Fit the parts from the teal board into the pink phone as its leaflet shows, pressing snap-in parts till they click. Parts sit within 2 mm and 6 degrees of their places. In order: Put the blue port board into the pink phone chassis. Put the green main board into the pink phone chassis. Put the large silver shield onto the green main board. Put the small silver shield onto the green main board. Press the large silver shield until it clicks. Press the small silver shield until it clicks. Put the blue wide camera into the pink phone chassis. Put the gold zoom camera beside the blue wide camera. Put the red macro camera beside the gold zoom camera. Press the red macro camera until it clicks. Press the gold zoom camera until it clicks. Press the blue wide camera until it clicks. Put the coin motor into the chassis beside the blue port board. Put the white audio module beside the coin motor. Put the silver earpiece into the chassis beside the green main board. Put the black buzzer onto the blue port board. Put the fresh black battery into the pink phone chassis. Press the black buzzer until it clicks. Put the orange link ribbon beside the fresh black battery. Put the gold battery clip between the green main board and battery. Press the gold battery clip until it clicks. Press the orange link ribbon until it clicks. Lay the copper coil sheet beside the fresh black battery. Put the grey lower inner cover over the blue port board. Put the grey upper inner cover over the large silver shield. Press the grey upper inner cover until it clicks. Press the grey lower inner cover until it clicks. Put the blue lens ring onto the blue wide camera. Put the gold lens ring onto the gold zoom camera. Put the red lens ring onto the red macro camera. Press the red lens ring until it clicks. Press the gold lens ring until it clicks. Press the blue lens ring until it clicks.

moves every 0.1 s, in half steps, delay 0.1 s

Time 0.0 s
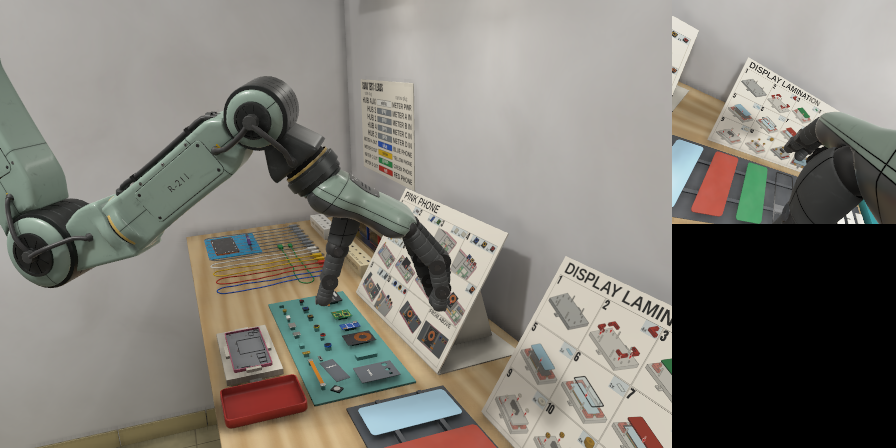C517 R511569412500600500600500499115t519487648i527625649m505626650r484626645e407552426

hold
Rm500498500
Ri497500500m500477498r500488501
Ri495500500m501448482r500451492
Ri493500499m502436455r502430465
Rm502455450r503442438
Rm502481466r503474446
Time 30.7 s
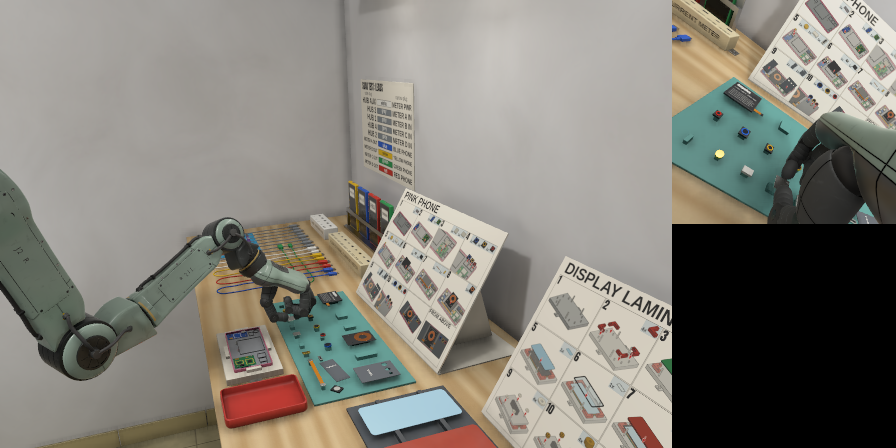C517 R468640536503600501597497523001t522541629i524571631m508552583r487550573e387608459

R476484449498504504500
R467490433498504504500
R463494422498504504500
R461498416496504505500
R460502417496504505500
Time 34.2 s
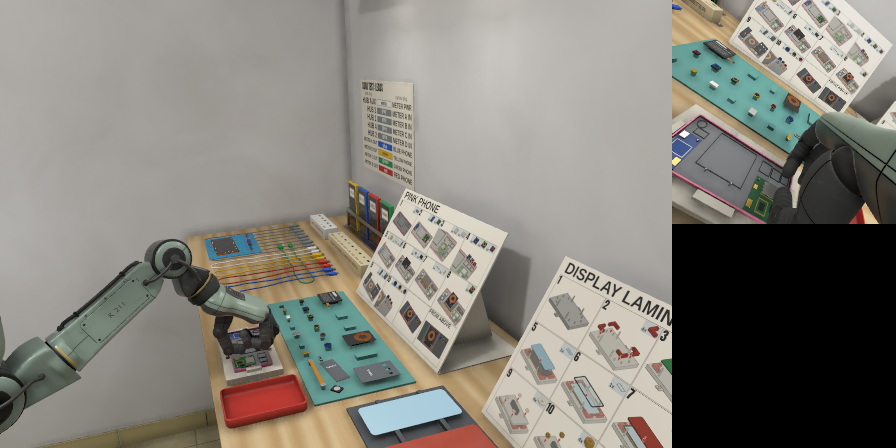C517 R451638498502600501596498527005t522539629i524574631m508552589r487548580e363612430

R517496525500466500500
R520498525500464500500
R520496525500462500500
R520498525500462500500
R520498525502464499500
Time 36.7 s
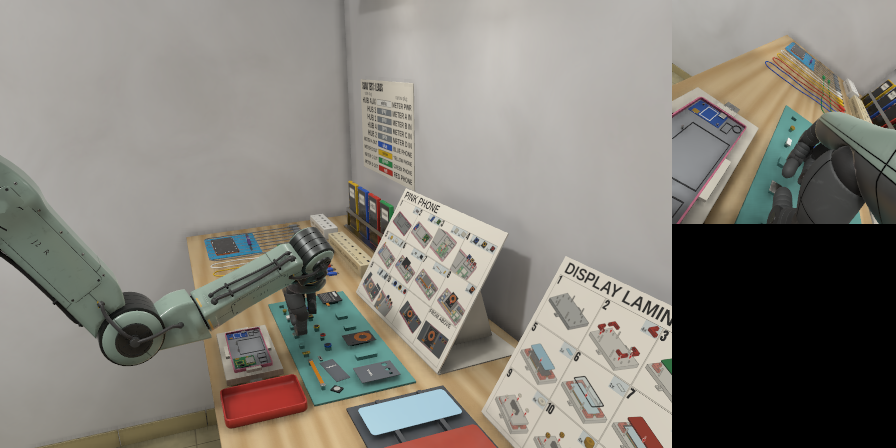C517 R472642528500600502477498597005t522539629i524574631m508552589r487548580e410601458

hold
R500508500
R500516500
R500516500
R500512500
R500508500
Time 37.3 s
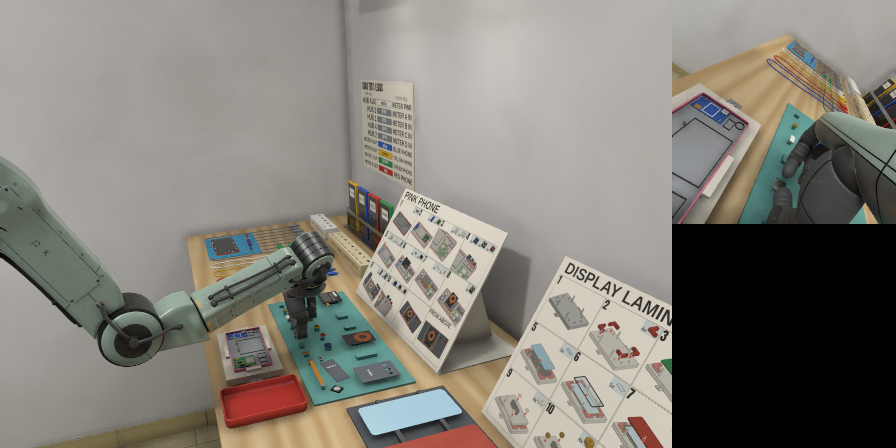C517 R472644528500600502477498597005t522539629i524574631m508552589r487548580e410601458

hold
hold
Rt500502500i500498500
Rt500505500i500495500
hold
Rt500504500i500495500
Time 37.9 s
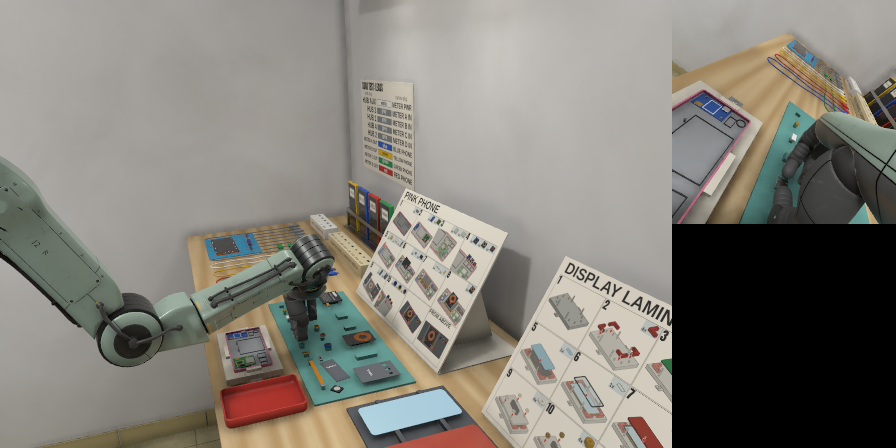C517 R472645528500600502477498597001t522541629i524571631m508552589r487548580e410601458

Rt500500499i500498499
Rt501501498i501497498m500500498r500500498
Rm500500497r500500496
R500496500t501503499m500500496
R499490498i500497499m500500496r500500497
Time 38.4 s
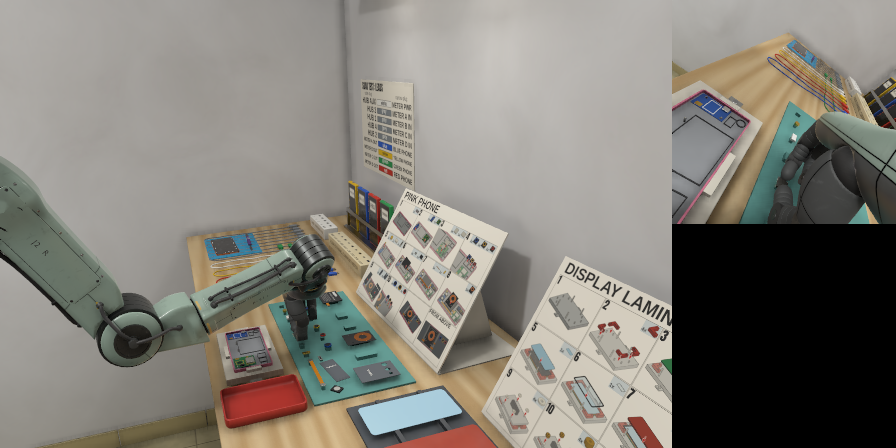C517 R472645528500600502477498597000t522541629i525569631m508552587r487549577e410601458

R500484500
R500482500m500501498r500501498
R500488500
R500496500
hold
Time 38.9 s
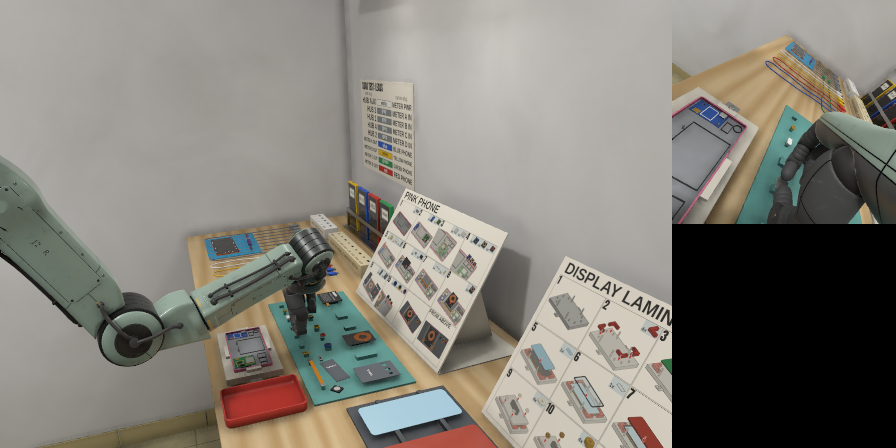C517 R472642528500600502477498597000t522541629i524569631m508553583r487549574e410601458

hold
R495490496
R488480488
R476478475499500498500
R464482463
R452488452499498498500
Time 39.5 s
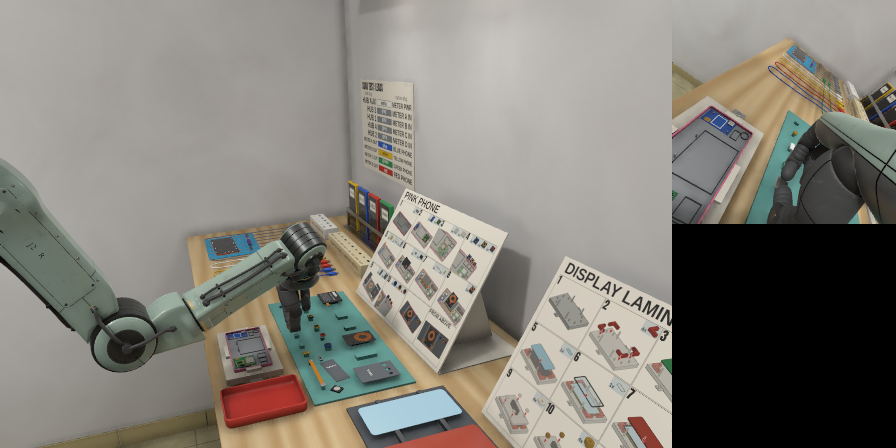C517 R468638524501600502477498597001t522541629i524569631m508553583r487549574e407603456

R444494442496498498500
R441498437496498498500
R441502437
R446508444497498499500
R452514452
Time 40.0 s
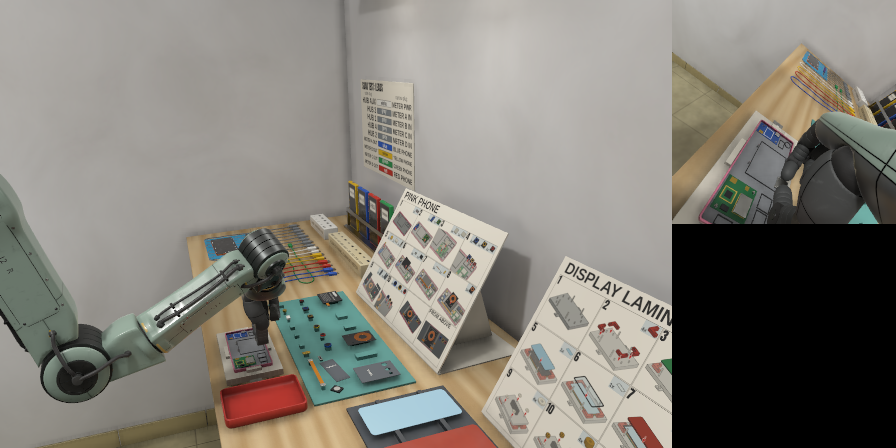C517 R453637508504600501475500597001t522541629i524569631m508553583r487549574e392609446

R463518462497498499500
R474522472
R486524485
R494520494497500499500
R499512498
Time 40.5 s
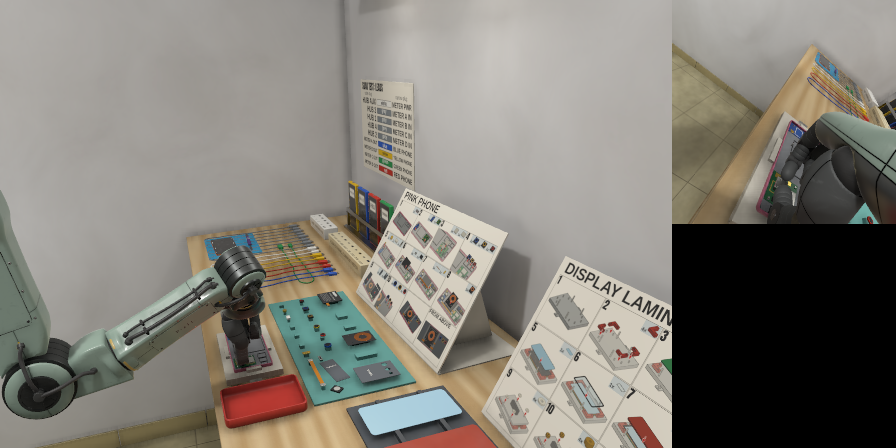C517 R445642500505600500474502597001t522541629i524569631m508553583r487549574e381612441

hold
hold
hold
R498502501496500500500
R498504501492498502500t500503499i501498499
R500502500494498501500t500501500i500499500
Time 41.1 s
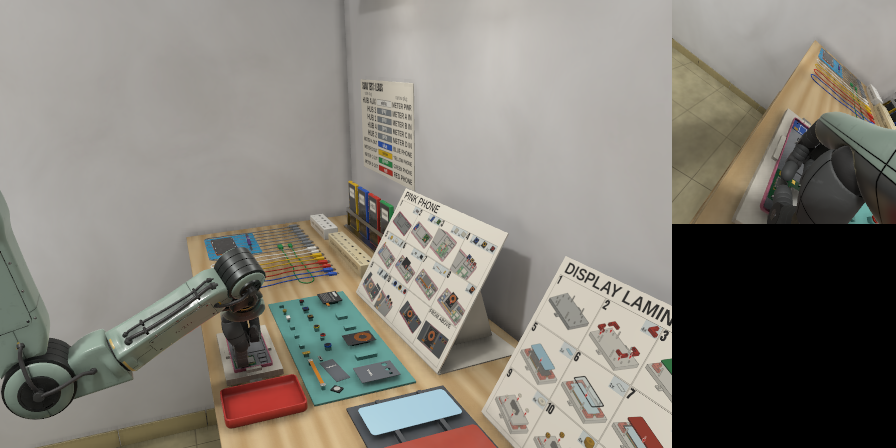C517 R445644499505600497474504596001t522541629i524569631m508553583r487549574e380612441

Rt500499500i500501500
hold
Rt500498500i500502500
Rt500499500i500502500m500500503r500499503
Rm500499505r500499504
R500496500t500501499m500499505r500499504
